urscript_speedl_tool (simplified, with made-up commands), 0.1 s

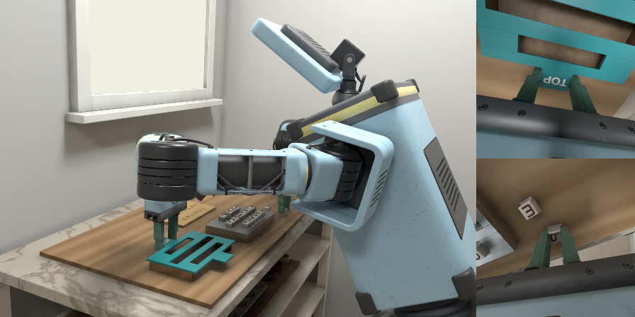R 165 434 1299, 0 100 0, 61 0 79, 17. L -151 432 990, 1 100 0, -43 1 -90, 43. Base. Camera 471, 1 21 98, 100 -5 0

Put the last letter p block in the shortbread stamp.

right: speedl(in_tool([0.001, 0.002, -0.048, 0.00, 0.00, 0.00]), a=5)
right: rq_move(227)
left: speedl(in_tool([0.000, 0.000, 0.000, 0.00, 0.00, 0.00]), a=5)
left: rq_move(179)
set_base([0.000, 0.000, 0.00])
